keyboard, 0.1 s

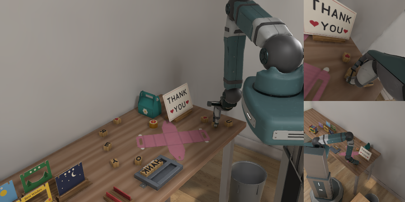R 281 784 1315, -16 99 1, 8 0 100, 15, tips 15 26 124, 16 68 125, 7 43 67. Base. Camera 811, -1 45 89, 100 3 0

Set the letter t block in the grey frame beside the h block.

> r5 x15
